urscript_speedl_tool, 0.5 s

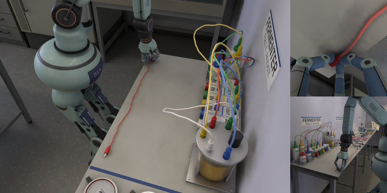R 22 743 1076, 14 97 22, -97 9 21, 7, tips 0 -17 145, 8 6 142, -4 6 142. Base. Camera 756, -1 69 72, 100 1 0

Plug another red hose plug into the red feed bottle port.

speedl(in_tool([-0.020, -0.010, -0.078, 0.04, 0.02, -0.05]), a=5)
rq_move(249)
set_thumb([0.000, -0.009, 0.008])
set_index([0.009, 0.005, 0.012])
set_middle([-0.009, 0.005, 0.014])
set_base([0.000, 0.000, 0.000])
